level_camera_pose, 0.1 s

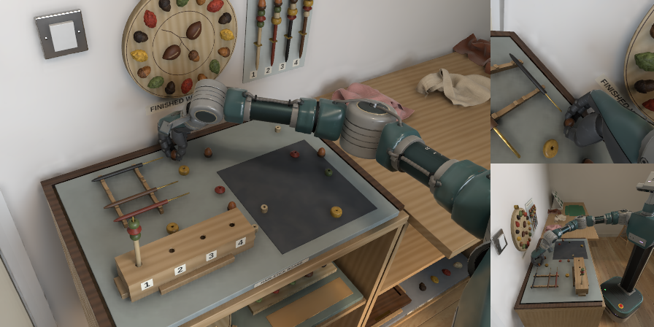R -130 749 859, 0 100 0, -72 0 69, 11, tips 15 33 124, 24 58 126, 7 59 125, -9 40 60, -20 39 55. Base. Camera 785, 3 67 74, 100 -5 0
R467687465500600500428500569011t500500500i500500500m500500500r500500500l500500500 B500500500

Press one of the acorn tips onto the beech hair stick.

R467687465500600500428500569000t501509497i499495499m500497499r499500498l500500498
